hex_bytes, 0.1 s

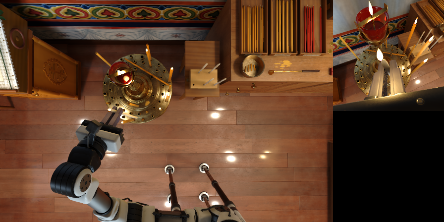R -137 587 2, 27 69 67, 96 -17 -22, 7. Base. Camera 1173, 2 100 1, 100 -2 0

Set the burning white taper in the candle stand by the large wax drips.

7D07398A37FB81F86AFF7800800800
